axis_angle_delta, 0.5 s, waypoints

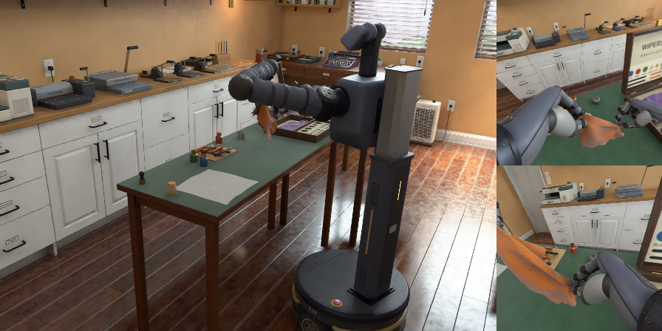R 539 61 916, -23 65 -72, 94 34 1, 0, tips 15 37 124, 24 47 125, 7 49 124, -10 43 56, -22 42 51. L 496 182 1050, 17 -46 -87, -94 -34 -1, 0, tips 16 -37 125, 24 -48 125, 6 -47 125, -10 -43 56, -22 -42 51. Base. Camera -1050 1497 1510, 72 -59 -37, -62 -78 3

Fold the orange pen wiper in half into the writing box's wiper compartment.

right position: -0.1 0.2 -0.1; rotation: 0.93 0.37 0.08 1.0; thumb: 0.4 2.8 -1.2; index: -0.6 -1.4 -0.7; middle: -0.2 -1.1 -0.7; ring: 0.0 0.0 0.0; little: 0.0 0.0 0.0
left position: 0.0 0.1 0.2; rotation: -0.99 -0.07 0.13 0.7; thumb: 0.3 -3.1 -1.4; index: -0.5 1.4 -0.7; middle: -0.2 1.4 -0.9; ring: 0.0 0.0 0.0; little: 0.1 0.1 0.0
base: 0.0 0.0 0.0
